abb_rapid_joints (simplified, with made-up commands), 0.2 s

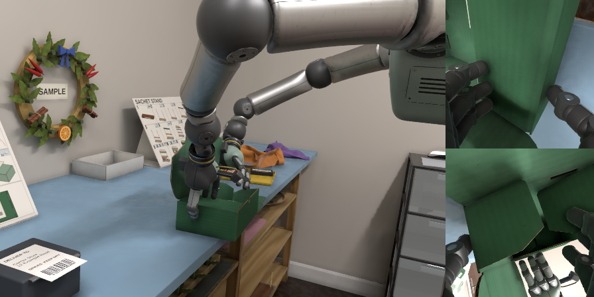R joints 73 35 -106 70 -40 42 -44, 543 -93 60, -20 74 -64, -97 -5 25, 109, tips 0 -58 145, 23 56 147, 0 68 144, -23 56 147. L joints 79 48 -107 106 -38 -7 58, 519 117 73, 19 -46 -87, -9 87 -48, 58, tips 0 38 144, 23 -41 146, 0 -37 146, -23 -37 146. Torso joints 821. Base. Camera 115 974 391, 38 -91 -18, -91 -40 8
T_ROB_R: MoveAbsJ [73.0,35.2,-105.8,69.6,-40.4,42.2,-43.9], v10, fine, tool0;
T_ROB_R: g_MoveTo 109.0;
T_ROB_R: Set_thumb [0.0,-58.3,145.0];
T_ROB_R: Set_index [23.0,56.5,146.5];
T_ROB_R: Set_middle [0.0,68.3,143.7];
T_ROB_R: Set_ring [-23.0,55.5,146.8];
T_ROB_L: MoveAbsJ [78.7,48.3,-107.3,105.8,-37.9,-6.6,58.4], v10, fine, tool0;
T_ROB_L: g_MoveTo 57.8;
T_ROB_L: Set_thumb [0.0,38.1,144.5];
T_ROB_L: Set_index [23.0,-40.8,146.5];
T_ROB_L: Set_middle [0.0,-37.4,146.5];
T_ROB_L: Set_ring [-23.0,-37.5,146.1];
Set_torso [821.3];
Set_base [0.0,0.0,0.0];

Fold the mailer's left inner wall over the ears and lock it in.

T_ROB_R: MoveAbsJ [72.4,35.6,-105.7,70.2,-39.4,40.6,-44.6], v30, fine, tool0;
T_ROB_R: g_MoveTo 93.7;
T_ROB_R: Set_thumb [0.0,-57.5,145.5];
T_ROB_R: Set_index [23.0,55.4,146.6];
T_ROB_R: Set_middle [0.0,56.9,146.8];
T_ROB_R: Set_ring [-23.0,55.2,146.9];
T_ROB_L: MoveAbsJ [80.5,42.4,-108.2,104.3,-45.2,-11.5,62.9], v150, fine, tool0;
T_ROB_L: g_MoveTo 51.6;
T_ROB_L: Set_thumb [0.0,33.1,144.5];
T_ROB_L: Set_index [23.0,-37.4,146.5];
T_ROB_L: Set_middle [0.0,-35.8,146.5];
T_ROB_L: Set_ring [-23.0,-35.8,146.1];
